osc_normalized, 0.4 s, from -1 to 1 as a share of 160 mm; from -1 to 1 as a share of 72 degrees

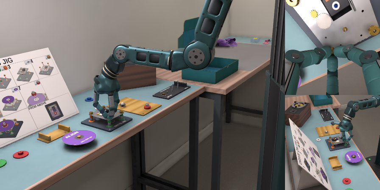R 496 -110 53, 0 0 -100, -100 7 0, 6, tips 0 -11 151, 10 6 151, -10 6 152. Base. Camera 272 1090 543, 8 -94 -32, -100 -7 -3

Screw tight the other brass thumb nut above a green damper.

[0.002, 0.001, 0.018, 0.002, 0.005, 0.053, 0.88, 0.000, -0.034, 0.012, 0.027, 0.026, 0.010, -0.034, 0.030, 0.016, 0.000, 0.000, 0.000]
